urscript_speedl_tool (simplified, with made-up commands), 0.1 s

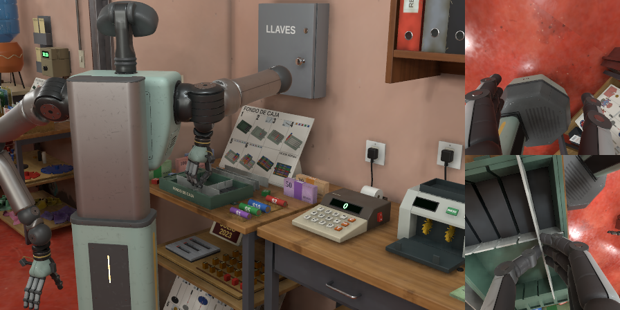R -129 657 2007, -10 99 -1, -82 -9 -56, 0, tips 0 -9 145, 23 3 143, 0 6 147, -23 9 147. L -669 1010 1803, 0 100 0, 39 0 92, 126, tips 0 76 145, 23 -74 147, 0 -74 147, -23 -74 147. Base. Camera 1518, 0 26 96, 100 0 0

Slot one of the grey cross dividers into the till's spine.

right: speedl(in_tool([0.000, 0.000, 0.000, 0.00, 0.00, 0.00]), a=5)
right: rq_move(254)
right: set_thumb([0.000, -0.010, -0.006])
right: set_index([0.000, 0.030, -0.005])
right: set_middle([0.000, 0.022, -0.012])
right: set_ring([0.000, 0.033, -0.005])
left: speedl(in_tool([0.000, 0.000, 0.000, 0.00, 0.00, 0.00]), a=5)
left: rq_move(0)
left: set_thumb([0.000, 0.000, 0.000])
left: set_index([0.000, 0.000, 0.000])
left: set_middle([0.000, 0.000, 0.000])
left: set_ring([0.000, 0.000, 0.000])
set_base([0.000, 0.000, 0.00])
